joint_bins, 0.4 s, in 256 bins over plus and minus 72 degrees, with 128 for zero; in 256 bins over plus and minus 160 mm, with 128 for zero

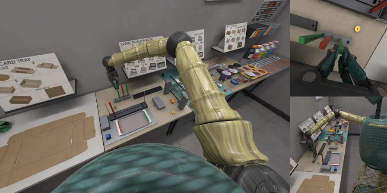R joints 105 8 60 79 111 67 -130, 812 117 176, 0 -1 -100, -23 97 -1, 11. Torso joints 775. Base. Head -11 48. Camera 128 -15 761, 65 -13 -75, -19 -98 0

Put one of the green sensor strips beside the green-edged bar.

130 129 129 129 129 130 128 0 128 128 128 128 128 128
